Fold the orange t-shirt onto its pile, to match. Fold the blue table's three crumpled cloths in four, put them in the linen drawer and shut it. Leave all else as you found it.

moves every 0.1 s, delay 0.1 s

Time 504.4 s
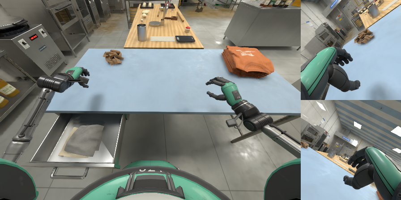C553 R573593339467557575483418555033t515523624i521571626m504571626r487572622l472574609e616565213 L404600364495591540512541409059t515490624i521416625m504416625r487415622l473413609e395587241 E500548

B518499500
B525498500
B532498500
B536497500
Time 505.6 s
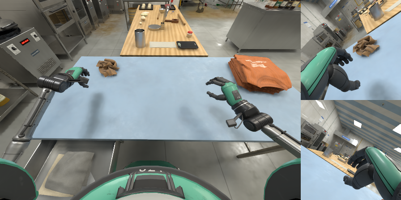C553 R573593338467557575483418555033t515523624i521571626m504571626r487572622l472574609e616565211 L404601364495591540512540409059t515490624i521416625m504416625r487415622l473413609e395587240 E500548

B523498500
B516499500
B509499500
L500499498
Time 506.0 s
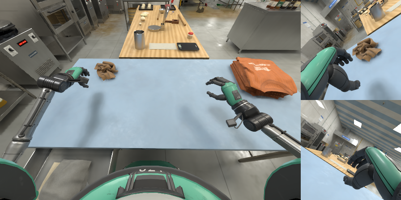C553 R573593338467557575483418555033t515523624i521571626m504571626r487572622l472574609e616565211 L404601364495592540512540409059t515490624i521416625m504416625r487415622l473413609e395587240 E500548

hold
hold
hold
hold
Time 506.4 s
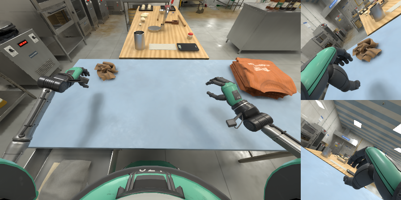C553 R573593339467557575483418555033t515523624i521571626m504571626r487572622l472574609e616565212 L404600364495591540512541409059t515490624i521416625m504416625r487415622l473413609e395587241 E500548

L501502502501500500500
L501502503l500501500
L502504505502499501500
L502505507503499501500m500501500r500501500
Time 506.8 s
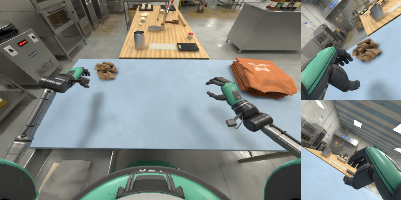C553 R573593339467557575483418555033t515523624i521571626m504571626r487572622l472574609e616565212 L404601365494591542512542410059t515490624i521416625m504416625r487415622l473414610e396588242 E500548

L503507508504498501500
L503508509505498501500t500499500i500501500m501500500
L504509510505498501500m500501500l500501500
L504510511506498501500r500501500
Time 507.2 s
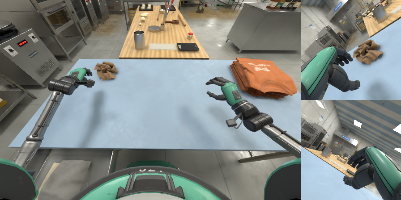C553 R573593339467557575483418555033t515523624i521571626m504571626r487572622l472574609e616565212 L405604369492588546513547413059t515490624i521417625m504417625r487416622l473414609e399591242 E500548

L504510513506498501500
L504511513506498501500l500501500
L504511513506498501500t501495500i500503500m500501500
L504512513507498502500t500498500i500502500r500501500
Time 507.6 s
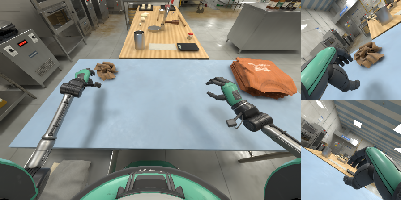C553 R573593339467557575483418555033t515523624i521571626m504571626r487572622l472574609e616565212 L407610375489583554515555418056t515488624i521418625m504418625r487417622l473416610e408596245 E500548

L504512514507498502500t500496500i500502500m500502500
L504512514507498501500t500501500m500501500r500502500l500501500
L504511514507497501500t500501500m500501500
L504511513506497502500t500501500m500501500
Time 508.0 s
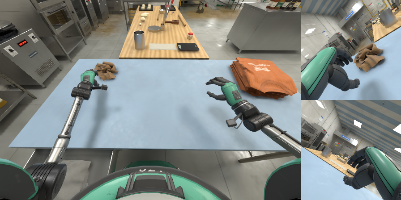C553 R573593339467557575483418555033t515523624i521571626m504571626r487572622l472574609e616565212 L409614381486577562517564425053t515487624i521420625m504419625r487419622l473417610e419599248 E500548

L504511512506498502500
L504510512506498501500t500499500r500501500l499501500
L503509511505498501500
L503509510505498501500
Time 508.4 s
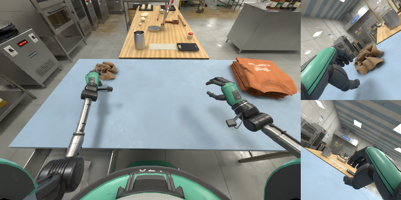C553 R573593339467557575483418555033t515523624i521571626m504571626r487572622l472574609e616565212 L411619387483572568517570430052t515487624i521420625m504420625r487419622l472418610e430601253 E500548

L502508508504498501500i500501500m500501500
L503507507503499501500
L502504506503499501500
L501503504
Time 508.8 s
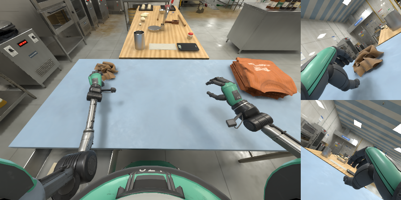C553 R573593339467557575483418555033t515523624i521571626m504571626r487572622l472574609e616565212 L412622390481568571517574435051t515486624i521420625m504421625r487420622l472418610e439600257 E500548

L500502502
hold
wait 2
R500501500 L501499500
R500504500e499505499 L501499500501500500500e499504499
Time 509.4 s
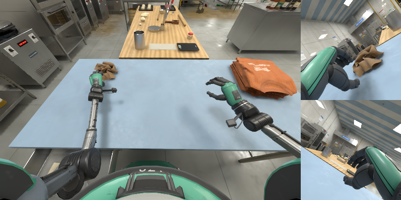C553 R573593339467557575483418555033t515523624i521571626m504571626r487572622l472574609e616565212 L412622391480567571518574435051t515486624i521420625m504421625r487420622l472418610e440600258 E500548

R500508500e498510499 L500499500e496510498
R500512500e498514499 Le493515497
R500514500e498517499 L500498500e490518497
R500516500e498519499 Le488520497
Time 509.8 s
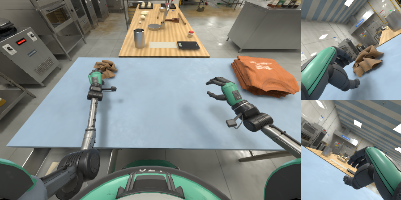C554 R573593337467557575483418555033t515523624i521571626m504571626r487572622l472574609e615566210 L412618389480567572518574436051t515486624i521420625m504421625r487420622l472418610e438601255 E500548

R500518500e498520499 Le487522497
R500519500e498521499 Le487523499
R500519500500500500500e498521499 L501498500e487523499
R500519500e498521499 Le488523500
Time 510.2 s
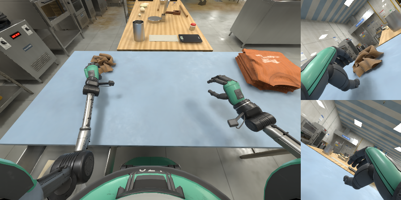C556 R573592334467557575483418555033t515523624i521571626m504571626r487572622l472574609e614566207 L412609386480567572518574435051t515486624i521420625m504421625r487420622l472418610e433602251 E500548

R500518500e498520499 L500499500e489521501
R500516500e498518499 Le490519502
R499513500e498515499 L500499500500500500500e492516502
R500510500e498512499 Le494512502
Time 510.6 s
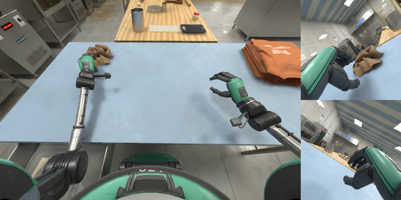C558 R573590330467558575483418555033t515523624i521571626m504571626r487572622l472574609e613564202 L412599382480567572518574436051t515486624i521420625m504421625r487420622l472418610e429600248 E500548

R500506500e498509499 L500500500
Re499505499
hold
hold
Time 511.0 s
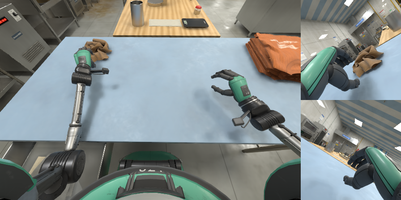C559 R573589328467557575483418555033t515523624i521571626m504571626r487572622l472574609e613563200 L412595380480567572518574435051t515486624i521420625m504421625r487420622l472418610e427599247 E500548

hold
hold
hold
Le485496498
L501501500e470492498
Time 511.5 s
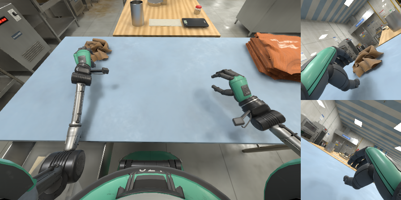C559 R573589328467557575483418555033t515523624i521571626m504571626r487572622l472574609e613563200 L412596380480567572518574436051t515486624i521420625m504421625r487420622l472418610e425598246 E500548

Le463489498
Le463486500
L501500500499501499500e462483502
Le463479503
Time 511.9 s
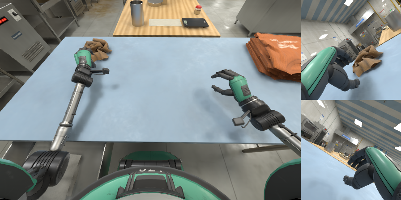C559 R573589328467557575483418555033t515523624i521571626m504571626r487572622l472574609e613563201 L412596380480567572518574436051t515486624i521420625m504421625r487420622l472418610e410593247 E500548

L501501499e464476505
Le466473507
L500502500e468472509
L500501500e471470511
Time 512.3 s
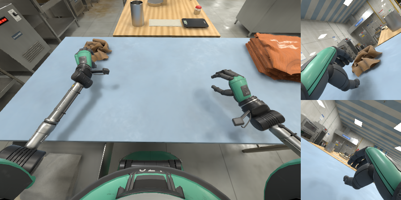C559 R573589328467557575483418555033t515523624i521571626m504571626r487572622l472574609e613563201 L412596380480567572518574435051t515486624i521420625m504421625r487420622l472418610e396582250 E500548

Le476471510
L500500499
R500500499 Le495492502
hold
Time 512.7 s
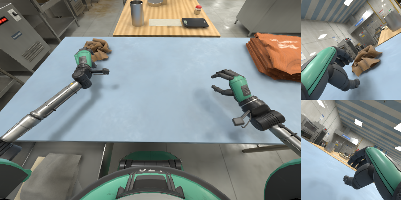C559 R573589328467557575483418555033t515523624i521571626m504571626r487572622l472574609e613563201 L412596380480567572518574436051t515486624i521420625m504421625r487420622l472418610e389574252 E500548

hold
hold
L498500500500501500500
L497500500500503500500
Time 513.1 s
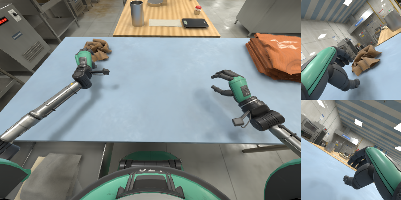C559 R573589328467557575483418555033t515523624i521571626m504571626r487572622l472574609e613563200 L412596380480567572518574435051t515486624i521420625m504421625r487420622l472418610e389574252 E500548

L496500500500504500500
L495500500500506500500
L493499500500507500500
L492499500500508500500
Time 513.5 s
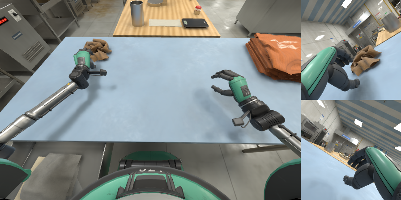C559 R573589328467557575483418555033t515523624i521571626m504571626r487572622l472574609e613563201 L410596380485567573513574434051t515486624i521420625m504421625r487420622l472418610e386572251 E500548

L492500501500508500500
L491500501500509500500
L491500501500510500500
L490499501500511500500
